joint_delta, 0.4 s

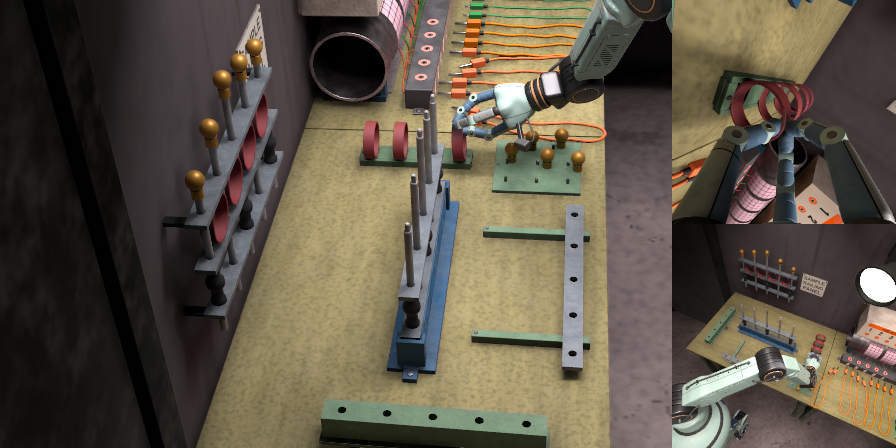R joints 50 60 87 -66 -52 32, 547 -435 87, 89 -1 -45, 45 -1 89, 3, tips 0 -10 147, 7 6 145, -6 7 145. Torso joints 289. Base. Camera 385 1378 1319, 18 -76 -63, -98 -17 -8

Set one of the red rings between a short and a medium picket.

R486422603537482465497t500514493i489491493m512490492 B500500500
